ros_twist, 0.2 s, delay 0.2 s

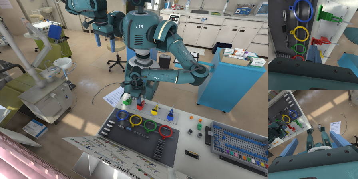R 352 -4 1228, 0 0 -100, 0 -100 0, 110. L 367 256 952, -3 11 -99, -97 -26 0, 0. Base. Camera 780 549 1533, -57 -46 -69, -63 78 0

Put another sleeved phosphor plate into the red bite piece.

right_twist: {linear: {x: 0.000, y: 0.000, z: 0.000}, angular: {x: 0.00, y: 0.00, z: 0.00}}
right_gripper: {position: 0.110}
left_twist: {linear: {x: 0.017, y: 0.011, z: -0.015}, angular: {x: 0.00, y: 0.00, z: 0.07}}
left_gripper: {position: 0.000}
cmd_vel: {linear: {x: 0.000, y: 0.000}, angular: {z: 0.00}}
